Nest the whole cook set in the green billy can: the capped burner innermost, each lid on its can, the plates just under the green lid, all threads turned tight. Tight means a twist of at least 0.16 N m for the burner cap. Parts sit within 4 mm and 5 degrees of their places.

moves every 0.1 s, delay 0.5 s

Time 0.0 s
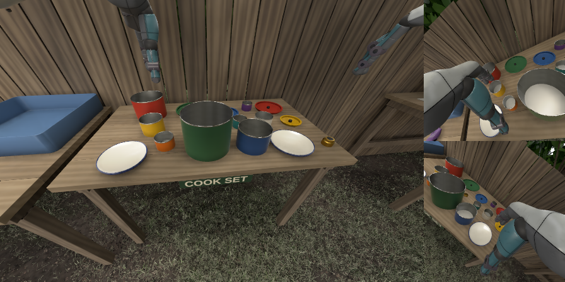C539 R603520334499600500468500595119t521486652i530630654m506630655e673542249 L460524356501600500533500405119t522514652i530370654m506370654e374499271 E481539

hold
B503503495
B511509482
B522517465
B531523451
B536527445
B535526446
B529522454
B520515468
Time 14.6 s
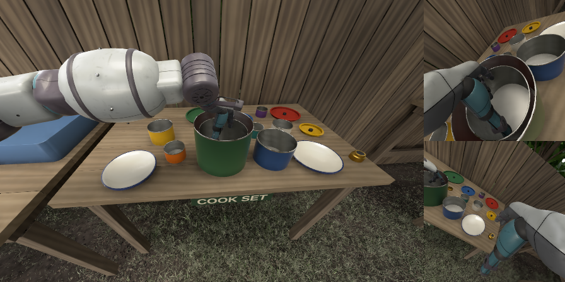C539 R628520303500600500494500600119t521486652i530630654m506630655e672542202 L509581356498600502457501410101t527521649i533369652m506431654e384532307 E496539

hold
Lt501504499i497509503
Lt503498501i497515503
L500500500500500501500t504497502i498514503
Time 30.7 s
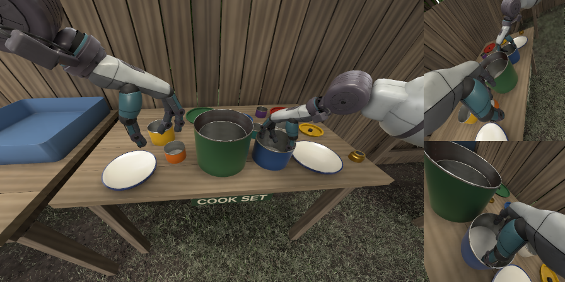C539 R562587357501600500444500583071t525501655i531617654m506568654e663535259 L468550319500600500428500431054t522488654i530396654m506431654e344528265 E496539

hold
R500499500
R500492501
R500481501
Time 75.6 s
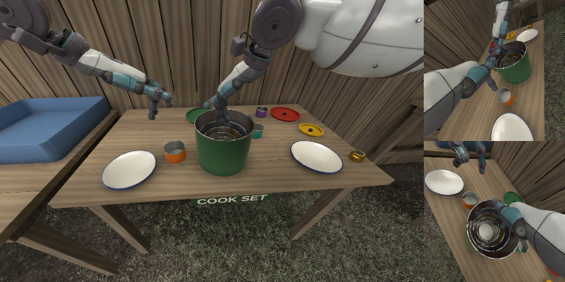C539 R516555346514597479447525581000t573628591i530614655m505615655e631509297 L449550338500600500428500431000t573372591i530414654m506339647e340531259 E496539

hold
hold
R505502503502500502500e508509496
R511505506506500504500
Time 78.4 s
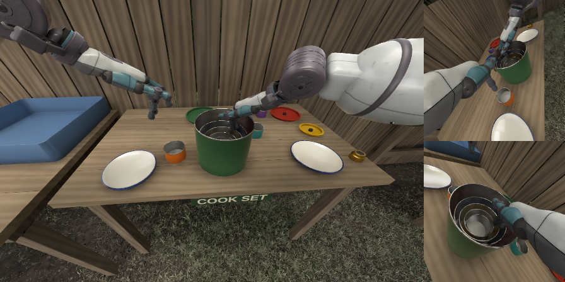C539 R528575354500600499445500584000t573628591i530614655m505615655e648525283 L449550338500600500428500431000t573372591i530414654m506339647e340531259 E496539

hold
hold
hold
hold
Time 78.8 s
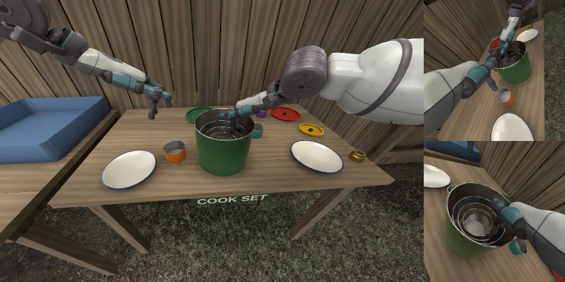C539 R529575355500600499445500584000t573628591i530614655m505615655e648525283 L449550338500600500428500431000t573372591i530414654m506339647e340531259 E496539

hold
R501500500
hold
hold
R500500501
hold
Rm501500499
Rm501501499
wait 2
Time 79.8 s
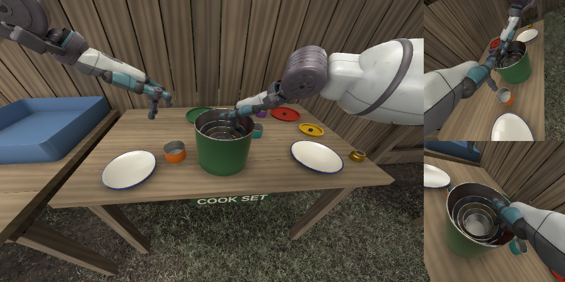C539 R529575355500600499445500584000t573628591i530614655m505615655e648525282 L449550338500600500428500431000t573372591i530414654m506339647e340531259 E496539

hold
Rm499500500
hold
hold
R501500500m500499501
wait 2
Rm500499501
R501500501
Rm500499500
Rm499500499
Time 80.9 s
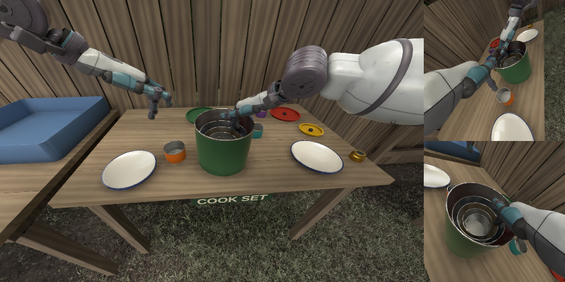C539 R529575355500600499445500584000t573628591i530614655m506615655e648525282 L449550338500600500428500431000t573372591i530414654m506339647e340531259 E496539

R500500500m499501498
Rm498502497
hold
Rm499503499
Rm500503501
Rm500500503
Rm501497503
Rm501495503
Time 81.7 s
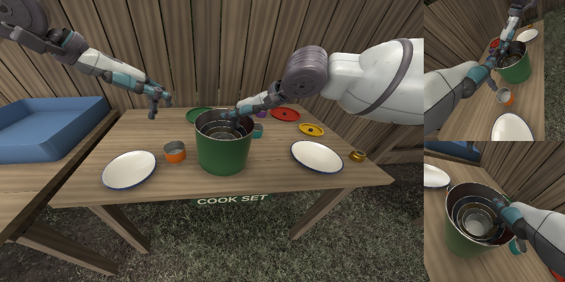C539 R529575355500600499445500584000t573628591i530614655m505615652e648525282 L449550338500600500428500431000t573372591i530414654m506339647e340531259 E496539

R501501500m501495502
Rm500498500
R501500501m500502498
Rm499506497
Rm498506496
Rm497507497
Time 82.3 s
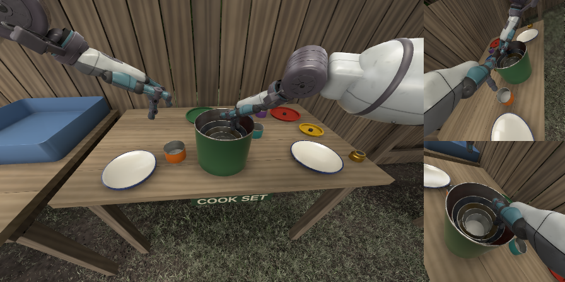C539 R529575355500600500445500584000t573628591i530614655m506613656e648525282 L449550338500600500428500431000t573372591i530414654m506339647e340531259 E496539

Rm497506498
Rm498504501
Rm500499503
Rm501494504
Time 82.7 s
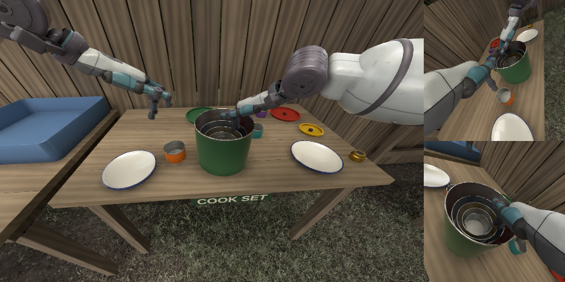C539 R530575355500600499445500584000t573628591i530614655m506614654e649525282 L449550338500600500428500431000t573372591i530414654m506339647e340531259 E496539

Rm503494504
Rm503491502
R500499499m501497500
R496492496m499501498
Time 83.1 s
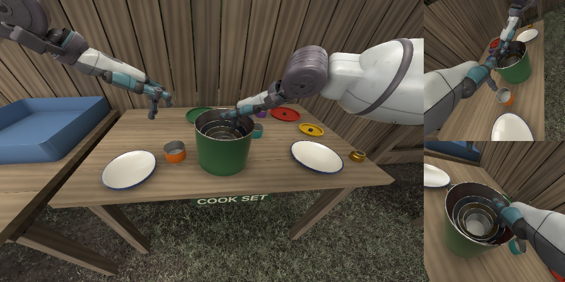C539 R530575355500600499445500584000t573628591i530614655m504619653e648525282 L449550338500600500428500431000t573372591i530414654m506339647e340531259 E496539

R491486493500502499500m499504498
R486488492498508498500e488492514
R482494491496513498500m500502499
R481499491495516497500
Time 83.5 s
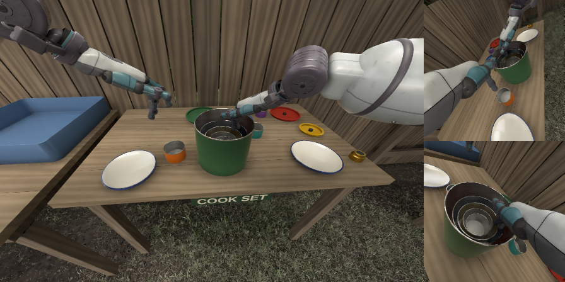C539 R530575355500600499445500584000t573628591i530614655m507611657e649525282 L449550338500600500428500431000t573372591i530414654m506339647e340531259 E496539

R482499491495518497500
R482500491494518498500
R482500491494517498500e474490523
R482500491494517498500
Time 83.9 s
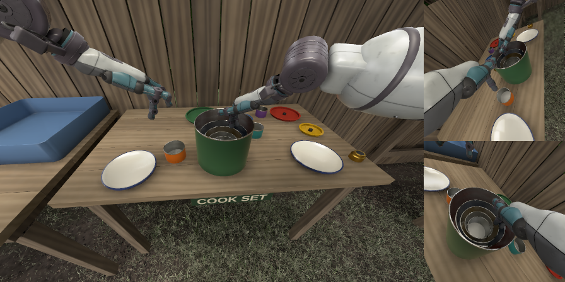C539 R525571352501600497452503588000t573628591i530614655m506614655e644521287 L449550338500600500428500431000t573372591i530414654m506339647e340531259 E496539

R482500491494518498500
R482499491495518499500
R483500491495517499500e476492517
R484506491494516500500e477497516
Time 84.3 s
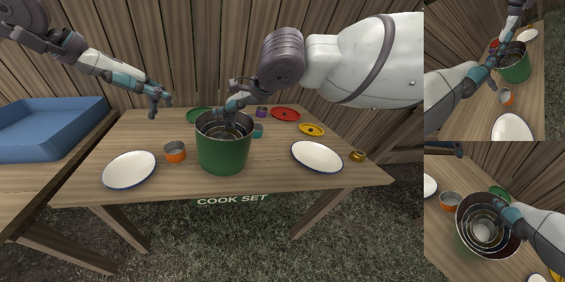C539 R517570348502599489477512597000t573628591i530614655m506615654e634516297 L449550338500600500428500431000t573372591i530414654m506339647e340531259 E496539

R486514493495514500500e479502515
R492523496497509500500e487509511
R497530498
R500527499
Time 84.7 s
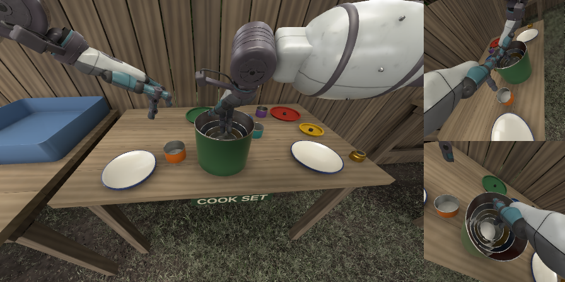C539 R510570343499598480504520598000t573628591i530614655m506615654e622511305 L449550338500600500428500431000t573372591i530414654m506339647e340531259 E496539

R501518500
R500509500
R500505500
R500502500
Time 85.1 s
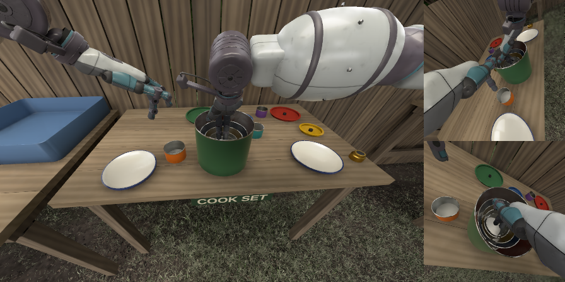C539 R505578341495597475520526594000t573628591i530614655m506615654e617514310 L449550338500600500428500431000t573372591i530414654m506339647e340531259 E496539

R500501500
hold
hold
R498500498
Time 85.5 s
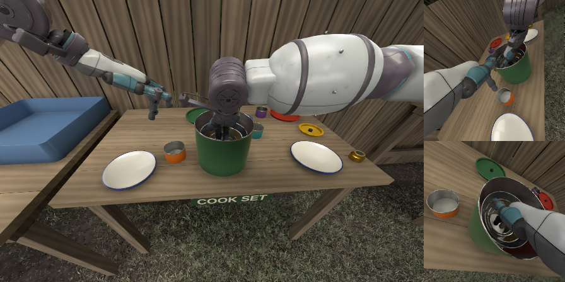C539 R504585341495597475520526594000t573628591i530614655m506615654e617516310 L449550338500600500428500431000t573372591i530414654m506339647e340531259 E496539

R497500496
R497500496
R498500497
R499500498
hold
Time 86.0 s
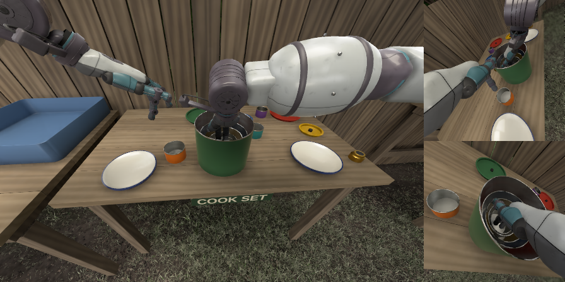C539 R504586341495597475520526595000t573628591i530614655m506615654e616516310 L449550338500600500428500431000t573372591i530414654m506339647e340531259 E496539

hold
hold
hold
hold
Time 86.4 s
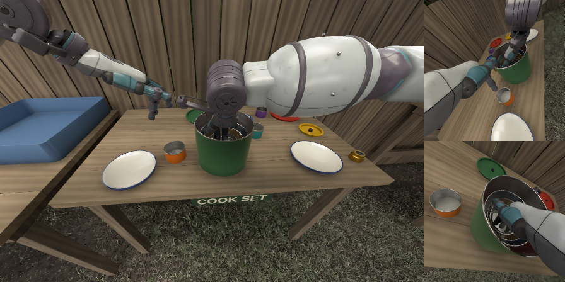C539 R503586339495597475520526595000t573628591i530615655m506615654e616516311 L449550338500600500428500431000t573372591i530414654m506339647e340531259 E496539

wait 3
R502494503e502502499
R504486506
R505474507
R503462506e502481494
R503455506e501481494
R503454507e500481494
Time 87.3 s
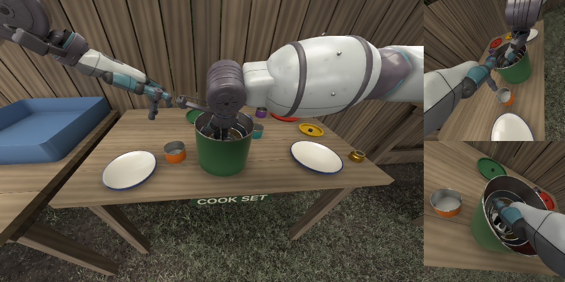C539 R503585339495597475520526595000t573628591i530615655m506615654e616516311 L449550338500600500428500431000t573372591i530414654m506339647e340531259 E496539

R503459507e501482494
R502466507e498485496
R502477505
R501487502
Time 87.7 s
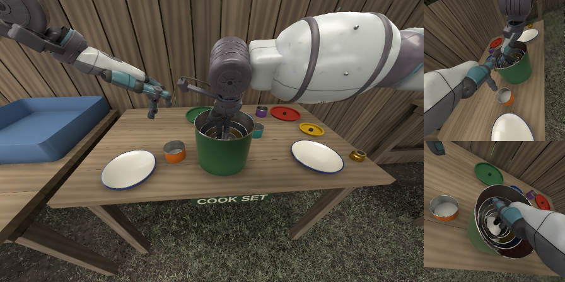C539 R505572342495597475520526595000t573628591i530615655m506615654e617509308 L449550338500600500428500431000t573372591i530414654m506339647e340531259 E496539

R501493501
R500496501
hold
hold
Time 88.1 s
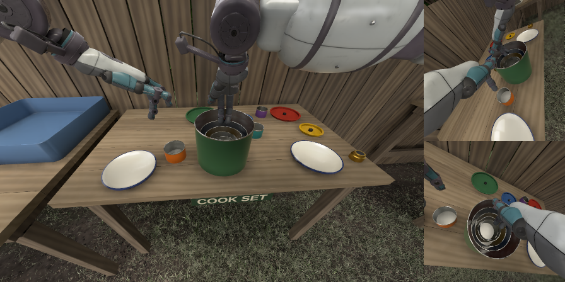C539 R506555345495597475520526595000t573628591i530615655m506615654e617503306 L449550338500600500428500431000t573372591i530414654m506339647e340531259 E496539

hold
R498507495
R496517489
R495531487e499515506
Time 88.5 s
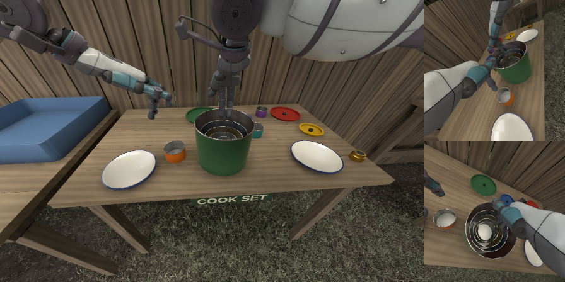C539 R506552345495597475520526595000t573628591i530615655m506615654e617502306 L449550338500600500428500431000t573372591i530414654m506339647e340531259 E496539

R495542488e499521508
R497549493e500521507
R499549498e501522506
R500540500e500519505
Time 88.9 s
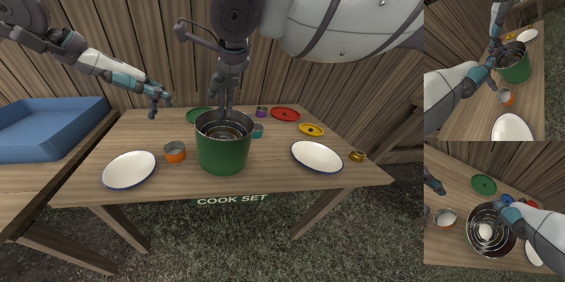C539 R506556343495597475520526595000t573628591i530615655m506615654e617502306 L449550338500600500428500431000t573372591i530414654m506339647e340531259 E496539

R500528500e501513503
R500517499e500509502
R500512499
R498505499
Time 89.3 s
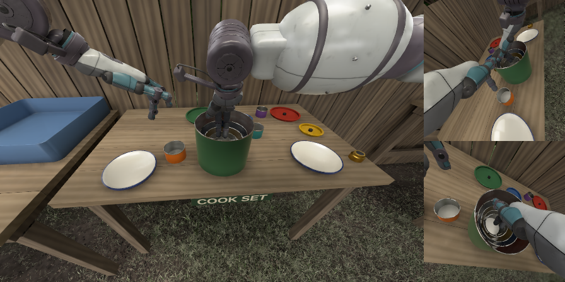C539 R504576340495597475520526595000t573628591i530615655m506615654e617512309 L449550338500600500428500431000t573372591i530414654m506339647e340531259 E496539

R496502497
R496500497
R497500498
hold
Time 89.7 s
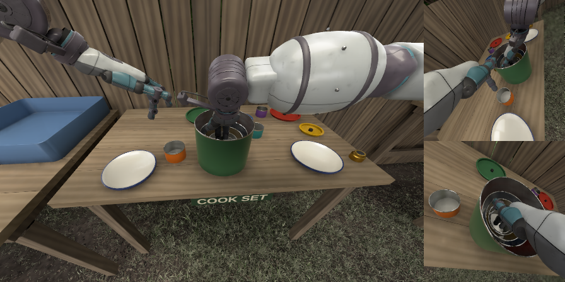C539 R504585340495597475520526595000t573628591i530615655m506615654e616516310 L449550338500600500428500431000t573372591i530414654m506339647e340531259 E496539

Ri499500500
hold
R500499500
R503494502
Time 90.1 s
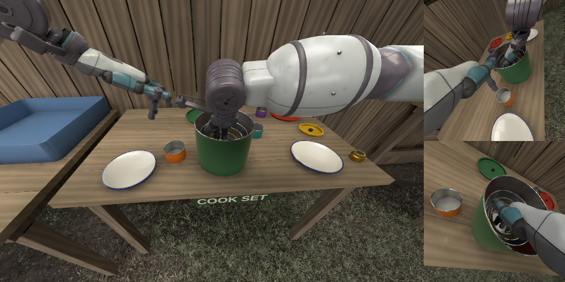C539 R503585339495597475520526595000t573628591i530615655m506615654e615516311 L449550338500600500428500431000t573372591i530414654m506339647e340531259 E496539

R506486504i501500500
R505473505e506489494
R504463506e503485494
R503456508e501481494
R503454509e499480494
R504459509e501483494
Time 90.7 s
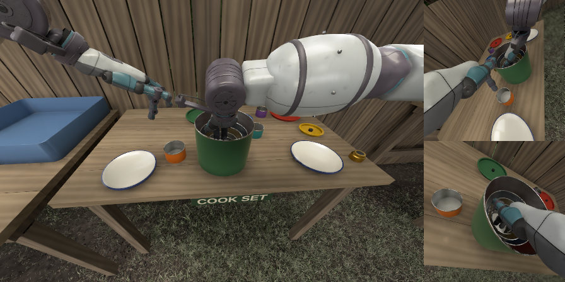C539 R503583339495597475520526595000t573628591i529615655m506615654e616514310 L449550338500600500428500431000t573372591i530414654m506339647e340531259 E496539

R503467508e500485495
R502477505e499490497
R501486503e499495499
R501493502
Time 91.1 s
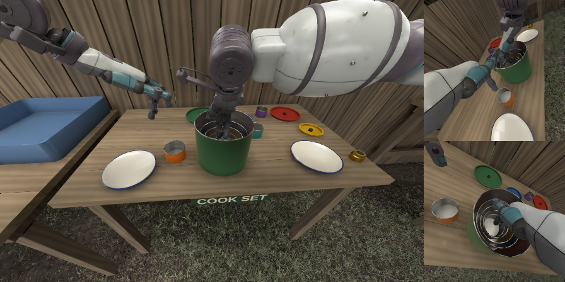C539 R505567342495597475520526595000t573628591i530615655m506615654e617507307 L449550338500600500428500431000t573372591i530414654m506339647e340531259 E496539

R500496501
R500499500
hold
hold
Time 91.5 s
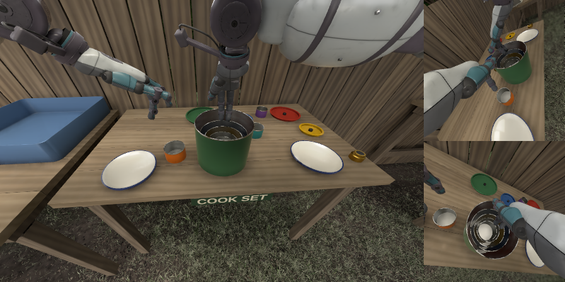C539 R506554345495597475520526595000t573628591i530615655m506615654e617502306 L449550338500600500428500431000t573372591i530414654m506339647e340531259 E496539

Li500488501
Li500485501
Li500486501
Li500487500
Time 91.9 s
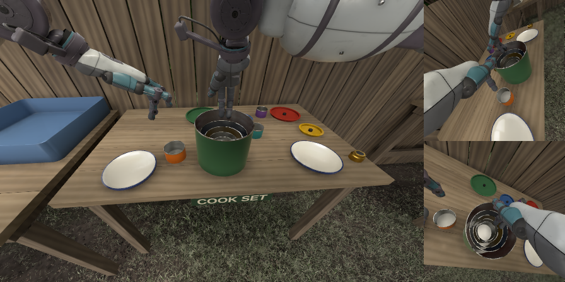C539 R507553345495597475520526595000t573628591i530615655m506615654e617502306 L449550338500600500428500431000t573372591i530414654m506339647e340531259 E496539

Li500488499
hold
hold
hold
hold
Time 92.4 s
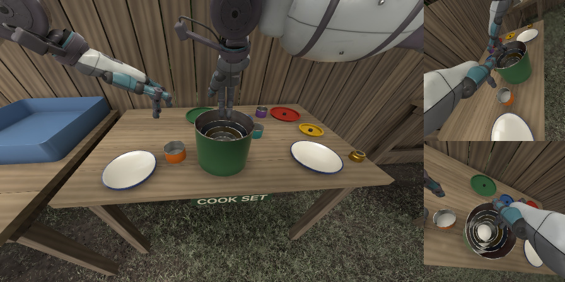C539 R507553345495597475520526595000t573628591i530615655m506615654e617502306 L449550338500600500428500431000t573372591i530397656m506339647e340531259 E496539

R508497504501499500500 L501510502499499501500
R518495509503497499500 L502522504498498502500
R530495515505494499500e525506484 L504536506497497504500
R539497519507493499500e533512479 L505546508496497505500
R546498522508492500500e537516474 L505550509495496505500
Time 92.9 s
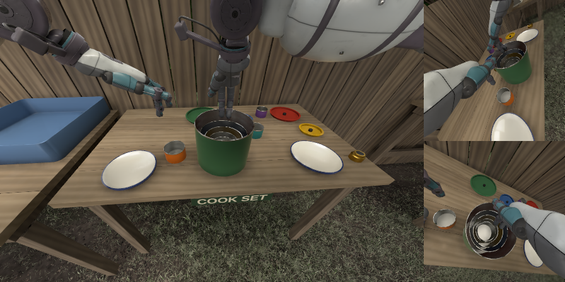C539 R507553345495597475520526595000t573628591i530615655m506615654e617502306 L449550338500600500428500431000t573372591i530389655m506339647e340531259 E496539

R547499522508491500500e538517471 L504547509495496504500
R548499522509491500500e536517469 L503535506497497503500
R546499522509492500500e535517468 L501522504499498502500
R540499518507493500500e529516472 L501512501499499501500
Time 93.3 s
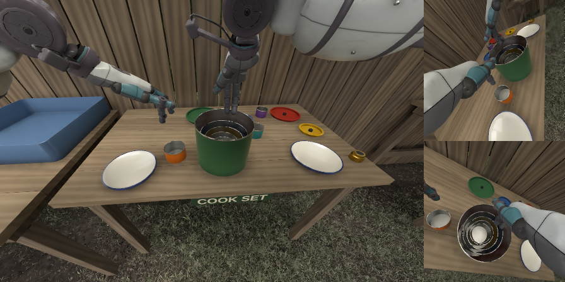C539 R516551350498598480514520597000t573628591i530615655m506615654e627505300 L450562340496600496430495429000t573372591i530389655m506339647e342535263 E496539

R532500515506494500500e521513478 L501506501
R521500510504496500500e513510486
R512500506502498500500e507505492
L499500500
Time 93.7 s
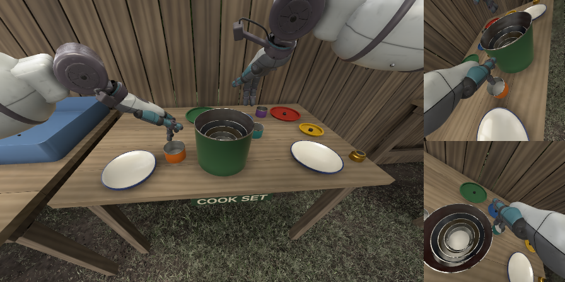C539 R537550360500600492501508600000t573628591i530615655m506615654e642511286 L451579342491599490434486426000t573372591i530389655m506339647e344539266 E496539

R501500501501500500500
hold
hold
L499508498500500501500
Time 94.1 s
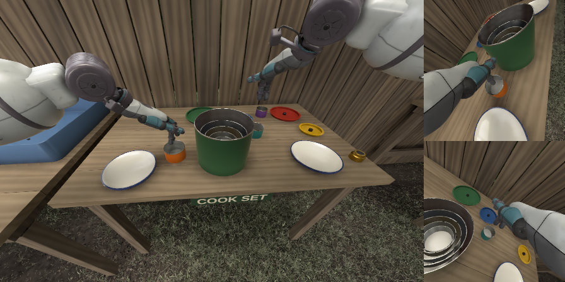C539 R549550366500600499494501600000t573628591i530615655m506615654e649516279 L451581343491599489435485426000t573372591i530389655m506339647e344539267 E496539

L497516496
L497520496
L498520498
L500519499e499504498
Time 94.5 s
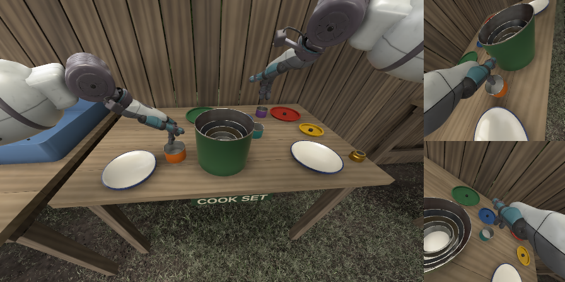C539 R550550367500600500493500600000t573628591i530615655m506615654e649516279 L451581343491599489435485426000t573372591i530389655m506339647e345539267 E496539

L500516500
L501512501
L501509502
hold
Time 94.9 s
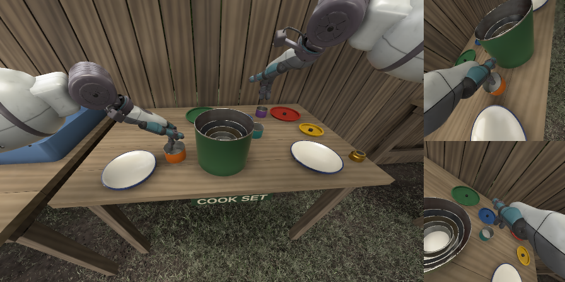C539 R550550367500600500493500600000t573628591i530615655m506615654e649516279 L450588342490599489435485426000t573372591i530389655m506339647e344543265 E496539

hold
L500500500
hold
Li500508500
